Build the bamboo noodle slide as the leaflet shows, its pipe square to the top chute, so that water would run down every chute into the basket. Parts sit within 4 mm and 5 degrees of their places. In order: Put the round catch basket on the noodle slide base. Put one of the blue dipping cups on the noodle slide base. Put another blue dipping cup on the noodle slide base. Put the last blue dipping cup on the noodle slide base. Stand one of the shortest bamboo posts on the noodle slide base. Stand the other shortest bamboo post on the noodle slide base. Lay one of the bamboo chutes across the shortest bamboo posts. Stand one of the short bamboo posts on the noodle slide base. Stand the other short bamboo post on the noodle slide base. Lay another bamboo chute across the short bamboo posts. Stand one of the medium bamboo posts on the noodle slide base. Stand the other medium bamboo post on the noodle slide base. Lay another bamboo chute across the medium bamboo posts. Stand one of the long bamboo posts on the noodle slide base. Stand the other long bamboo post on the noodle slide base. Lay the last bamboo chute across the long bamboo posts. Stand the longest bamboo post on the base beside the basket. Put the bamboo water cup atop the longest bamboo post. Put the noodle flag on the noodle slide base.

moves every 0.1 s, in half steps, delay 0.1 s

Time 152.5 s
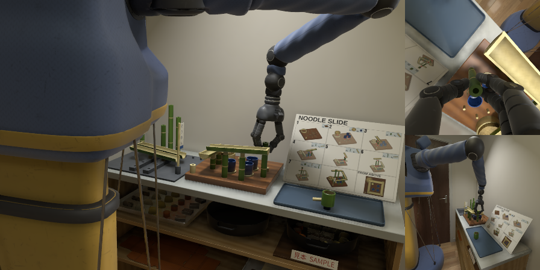C514 R566592595495600497403494476009t500484676i515516677m485515677e616457513

Rt500505498i500495498m500496499
Rt500499500i500501500m500501500
Rt500498500i500502500m500502500
R499498499t500497500i500503500m500503500
Rt500496500i500504500m500504500
Rt500493500i500506500m500507500
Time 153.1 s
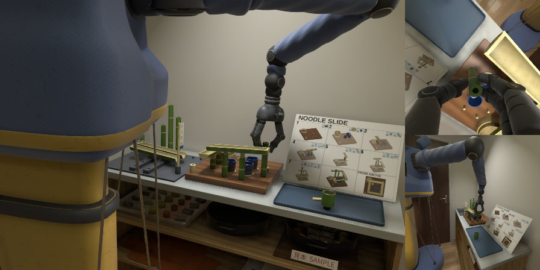C514 R566592595495600497403494476017t500480676i515520678m485518678e616457513

hold
hold
hold
R497494497
R497480497t500500501
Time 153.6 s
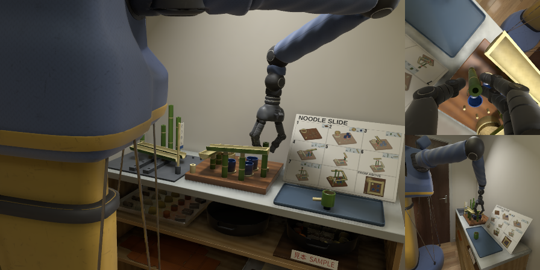C514 R566592595495600497403494476027t500474676i515524678m485524678e617456513

R497460500
R496432501
R487410504499498499500t500499500i500501500m500501500e499464496
R465414521499492499500e487460527
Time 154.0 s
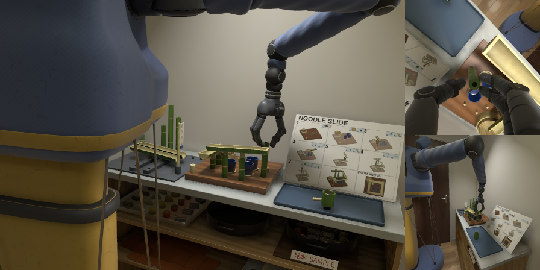C514 R566582596495600498403494476028t500474677i515525678m485524678e617451510

R438428543499486499500e476466558
R418452560497480500500e465470584
R413470565497478500500
R411480567499478499500
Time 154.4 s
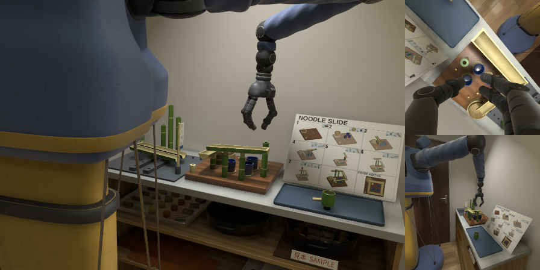C514 R552569606496600496407495465029t500473677i515525678m485525678e610445527

R411482564499476499500
R410482563500476500500e444486594
R408482564500478500500e440486592
R410482565501478499500e434486589
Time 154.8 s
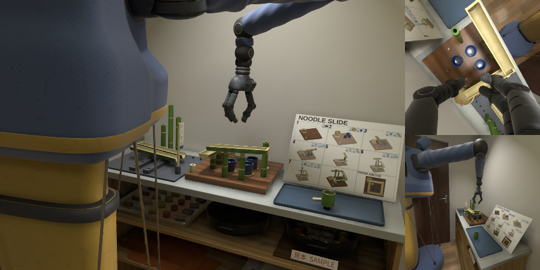C514 R534566620497600495414495449029t500473677i515525678m485525678e597441548

R408484564500476500500e432492585
R408480567500476500500e425488584
R408480567500478500500
R410482565501478499500
